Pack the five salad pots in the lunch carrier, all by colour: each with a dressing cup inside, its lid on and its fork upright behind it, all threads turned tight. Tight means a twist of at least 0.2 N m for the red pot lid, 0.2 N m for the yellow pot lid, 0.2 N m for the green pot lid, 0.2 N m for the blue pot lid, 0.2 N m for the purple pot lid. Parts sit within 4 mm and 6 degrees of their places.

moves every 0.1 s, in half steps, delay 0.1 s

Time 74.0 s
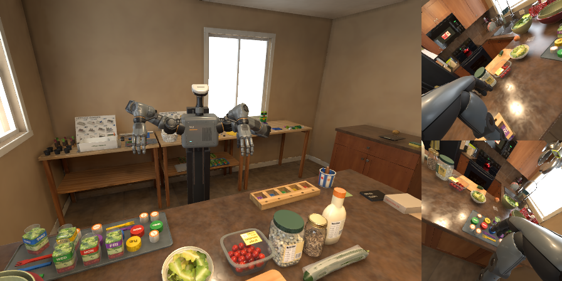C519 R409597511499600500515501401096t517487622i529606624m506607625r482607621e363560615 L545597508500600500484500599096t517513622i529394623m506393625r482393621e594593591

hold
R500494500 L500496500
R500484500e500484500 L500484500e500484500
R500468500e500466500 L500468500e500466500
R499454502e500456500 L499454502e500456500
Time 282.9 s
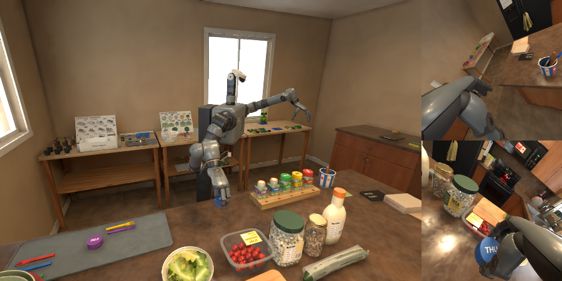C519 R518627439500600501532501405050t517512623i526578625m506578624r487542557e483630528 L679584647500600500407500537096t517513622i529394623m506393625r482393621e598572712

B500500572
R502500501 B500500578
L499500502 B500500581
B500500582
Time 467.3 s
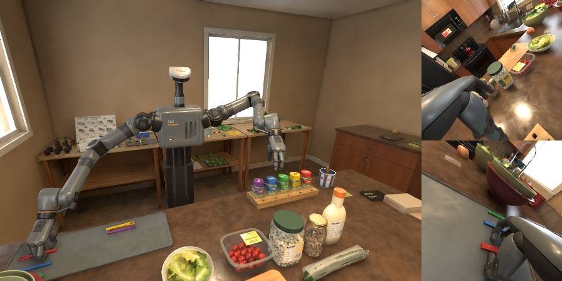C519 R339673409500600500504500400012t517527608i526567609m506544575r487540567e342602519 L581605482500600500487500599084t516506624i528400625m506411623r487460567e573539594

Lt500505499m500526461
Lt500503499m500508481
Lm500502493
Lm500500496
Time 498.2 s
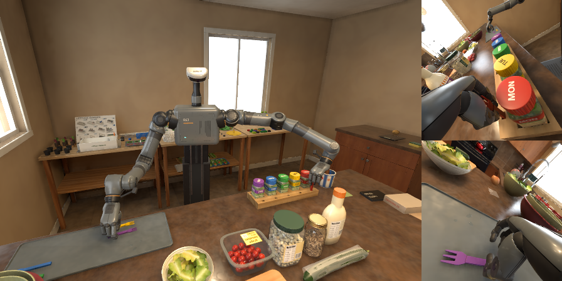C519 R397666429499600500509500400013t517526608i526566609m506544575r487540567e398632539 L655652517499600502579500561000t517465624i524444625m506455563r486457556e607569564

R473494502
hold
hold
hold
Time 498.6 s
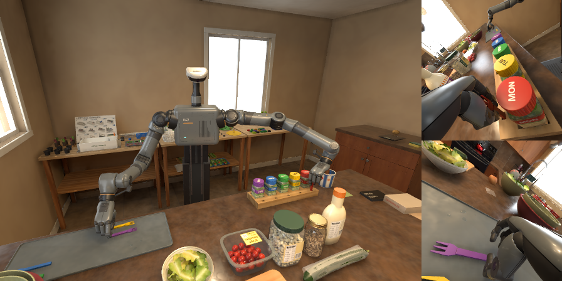C519 R393665429500600499509499400013t517526607i526566609m506544575r487540567e396631540 L655652517499600502579499561000t517465624i524444625m506455563r486457556e607569564

hold
R498522506502498501500
R496542509502496501500 Lt504484495
R497546507
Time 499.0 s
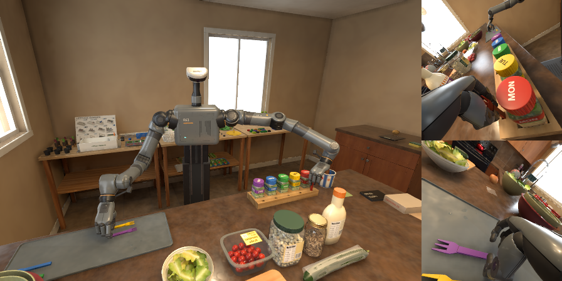C519 R393669430500600500511500401013t517526607i526566609m506544575r487540567e396632541 L655652517499600502579499561000t517465624i524444625m506455563r486457556e607569564

R498536504
R500520500
R500508500
Rt500500501
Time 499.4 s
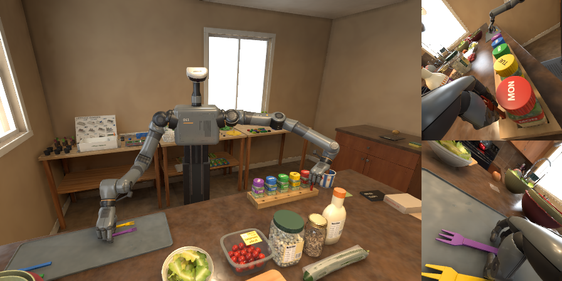C519 R393673430500600500511500401012t517526607i526566608m506544575r487540567e397632542 L656652517499600502579500561000t517465624i524444625m506455563r486457556e607569564

R500508500503500499500i500500501
hold
hold
R500506500t500500501i500501501
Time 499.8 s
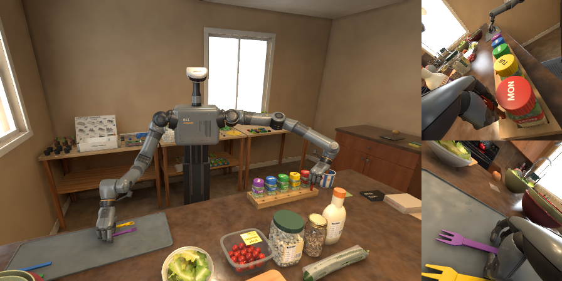C519 R393673430500600500511500401012t517527607i526566608m506544575r487540567e397632541 L655652517499600502579500561000t517465624i524444625m506455563r486457556e607569564

R500504500
hold
R500504500t500500501i500501501
hold
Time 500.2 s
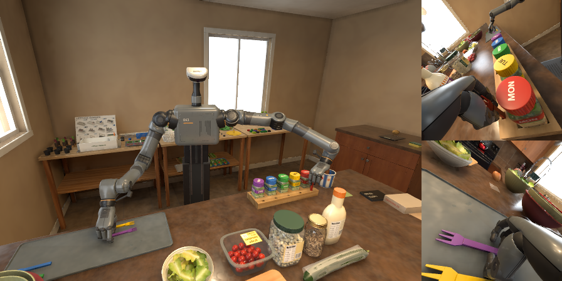C519 R393673430500600501511501401012t517527607i526566609m506544575r487540567e397632541 L655652517499600502579500561000t517465624i524444625m506455563r486457556e607569564

hold
R500504500t500504500i500495500 Lt502492498i499508497
Lt500499500i500501500
Rt500504500 Lt500501500i500499500
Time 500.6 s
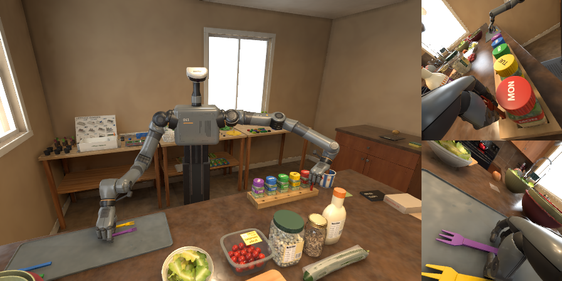C519 R393673430500600501511501401008t517529607i525563609m506544575r487540567e397632541 L655652517499600502579500561000t517466624i524443625m506455563r486457556e607569564

Ri500495500 Lt500501500i500498500
Lt500502500i500498500
Rt500501500i500496500 Lt500503500i500497500
Rt500502500i500496500 L500500500t501508500i501492500m500501504r500501504
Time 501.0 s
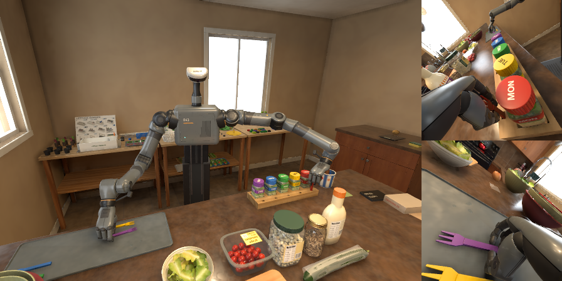C519 R393673430500600501511501401003t517532607i525558608m506544575r487540567e397632541 L656652517499600502579500561004t516469624i525441625m506455563r486457556e607569564

Rt500503500i500496500 Lt500512500i501487500m500502507r500503506
Rt500499500i500499500m500500499 Lt500509500m500501508r500503507
Rt501502499i500498498m500500497r500500498 Lm500500507r500501506
Rr500500497 Lm500499505r500500504
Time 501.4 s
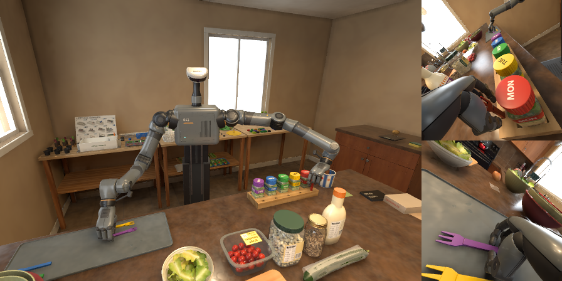C519 R393673430500600501511501401002t517532607i525557608m506544574r487540566e397632541 L656652517499600502579500561020t516479624i526428625m506457571r487460564e607569564

Rt501504499i500496499m500500497 Lr500500503
Rm500500497r500500497 Lm500500502
hold
Rm500500497r500500497e488496504
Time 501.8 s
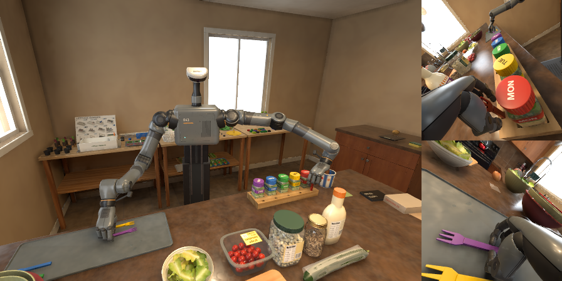C519 R393673430500600501511501401001t517532607i525556609m506544571r487540562e397632541 L656652517499600502579500561021t516480624i526428625m506456575r487460567e607569564

Re458482509
Rm500500497r500500497e433468510
R497502501500500500500e426456507
Rm500500497r500501498e428450503
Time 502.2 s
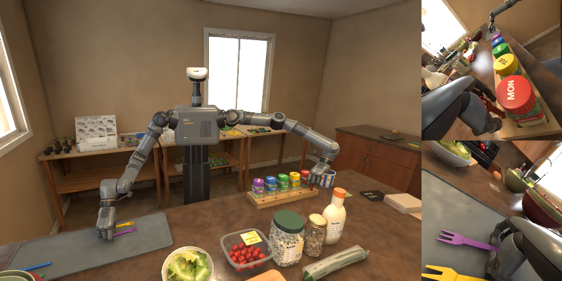C519 R393673430500600501511501401001t517532607i525556609m506544568r487540560e389629542 L656652517499600502579500561021t516480624i526428625m506456575r487460567e607570564

Re434446499
R500502500e440442493
Re444438488
Re452438485
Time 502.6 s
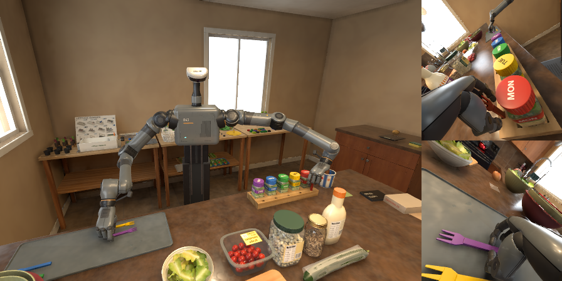C519 R393673430500600500511501401001t517532607i525556609m506544565r487541558e375617542 L656652517499600502579500561021t516480624i526428625m506456575r487460567e607569564

Re457436483
Re465436479
Re472438478
Re482452482 L500492500
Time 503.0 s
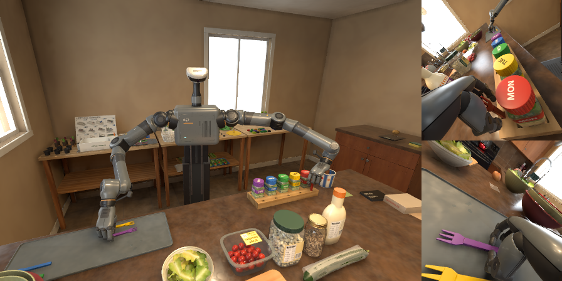C519 R393673430500600500511500401001t517532607i525556609m506544565r487541558e366604538 L656652517499600502579500561021t516480624i526428625m506456575r487460567e607570564

L500478500
R499498502 L500456500
R499492502 L500434500
R500472500 L494420498
